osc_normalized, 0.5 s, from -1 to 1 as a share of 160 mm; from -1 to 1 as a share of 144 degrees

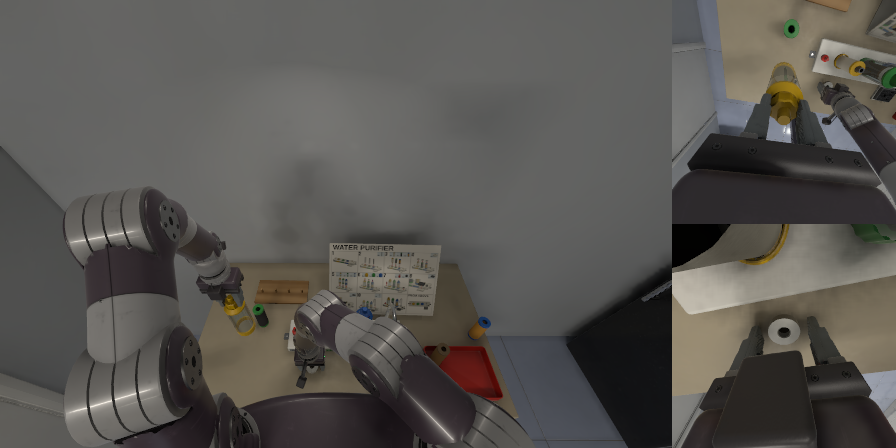R 328 88 15, -1 0 -100, 0 -100 0, 64. L 391 295 350, -1 -1 -100, 1 -100 1, 37. Base. Camera 25 3 1012, 71 0 -70, 1 -100 0

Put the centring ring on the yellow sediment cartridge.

[0.004, -0.001, 0.000, -0.001, -0.002, 0.000, 0.93, 0.000, 0.000, 0.000, 0.000, 0.000, 0.000, 0.43, 0.000, 0.000, 0.000]
